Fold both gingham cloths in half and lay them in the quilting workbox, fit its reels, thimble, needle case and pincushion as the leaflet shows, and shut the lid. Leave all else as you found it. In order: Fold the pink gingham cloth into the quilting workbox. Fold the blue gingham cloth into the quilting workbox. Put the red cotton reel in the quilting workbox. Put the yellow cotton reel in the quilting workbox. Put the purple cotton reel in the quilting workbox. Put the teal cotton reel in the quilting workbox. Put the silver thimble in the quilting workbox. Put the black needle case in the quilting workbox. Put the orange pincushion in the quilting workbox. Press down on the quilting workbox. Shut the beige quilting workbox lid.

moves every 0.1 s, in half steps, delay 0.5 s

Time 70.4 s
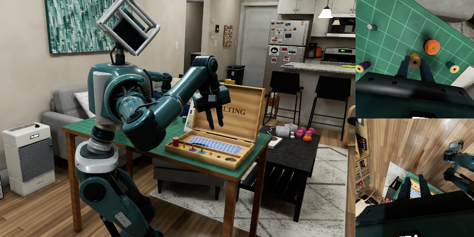C517 R536577481526594521407530480022e483559414 L482630722497599510597505475028e422561676

L534496359
L534496359e550500508
Re496498499 L532494360500500500500e564498506
L531492362e579498505
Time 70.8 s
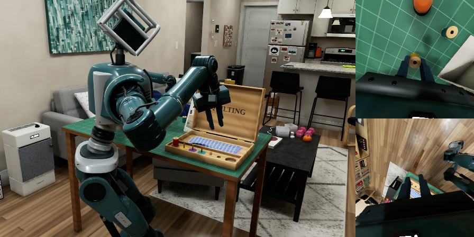C517 R536577481526594521407530480022e483559414 L490629694497599510597505475028e418560676

L530492364
L529492362500502500500
L527494361
L527494361503502499500e628504470
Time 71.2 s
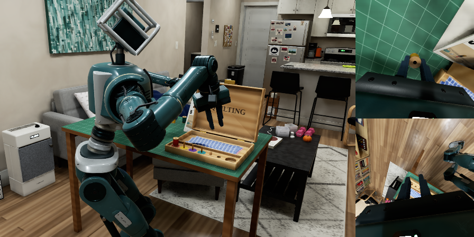C517 R536576481526594521407530480022e483559414 L497628665498599510597505475028e424561677

L528496363503504497500e633498457
L528496365504506495500
L526498371504506495500
L520498386504504495500
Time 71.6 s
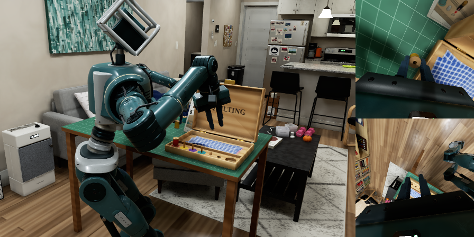C517 R536576481526594521407530480022e483559414 L503626640498599511597504475028e443561677

L517500406504504495500
L512500436502504494500
L508500460
L504500484
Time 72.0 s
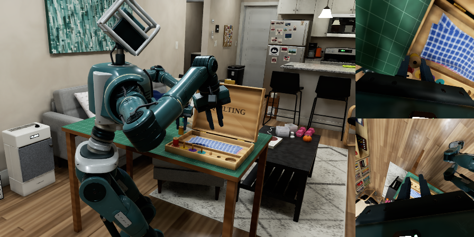C517 R536577481526594521407530480022e483559414 L510625608502599515596503472028e470562668

hold
L500500500
hold
L500502500
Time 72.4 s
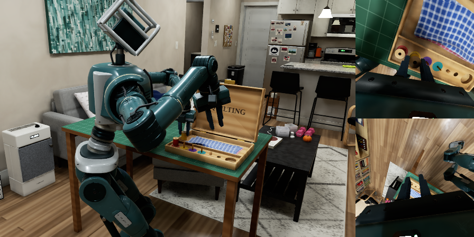C517 R536577480526594521407530480022e483559414 L513625591505598517595500469028e489563653

L500512500
L500522500
L501526498
L501526498
L500526500
L500526500
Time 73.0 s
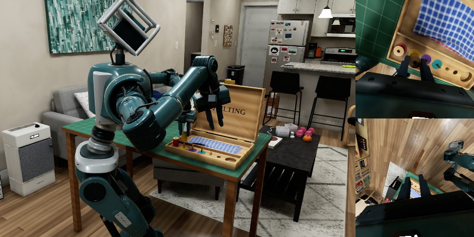C517 R536576481526594521407531480022e483559414 L513625589506598517595500469028e490564652

L500526500
L498522499e502506494
L500512500
L500506500
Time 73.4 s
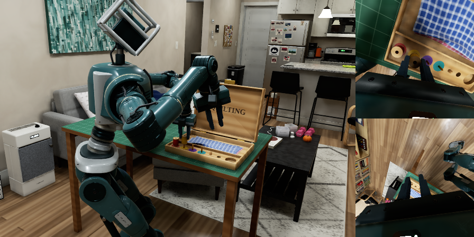C517 R536576481526594521407530480022e483559414 L513630589506598517595500469028e490567651

L500506500500500500500
hold
L500506500500500500510
hold
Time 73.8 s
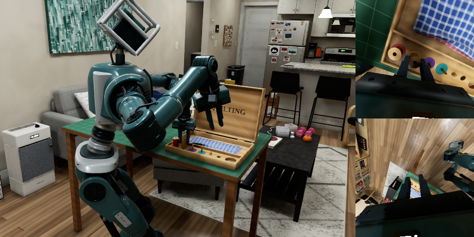C517 R536576481526594521407531480022e483559414 L513636589506598517595500469028e490569651

hold
hold
L500494500
L500474500
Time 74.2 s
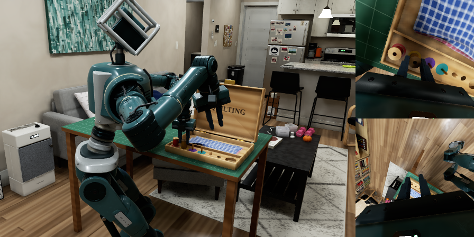C517 R536577480526594521407531480022e483559414 L513636589506598518595500469028e491569650

L499452502
L495434509497500501500
L488428515497500503500
L482440521497498503500
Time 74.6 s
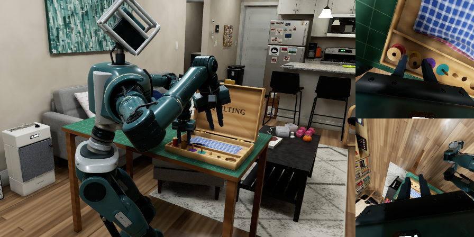C517 R536577481526594521407530480022e483559414 L513636589506598518595500469038e491569650

L481462523497498501500
L488482515498498499500
hold
L500500500
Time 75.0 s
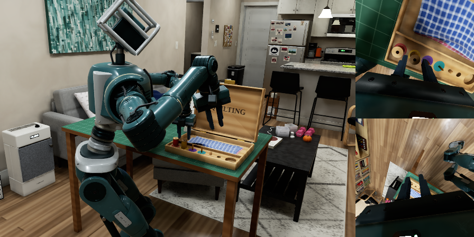C517 R536577480526594521407531480022e483559414 L513628589506598517595499469038e490565652

hold
hold
B499499500
B498498500
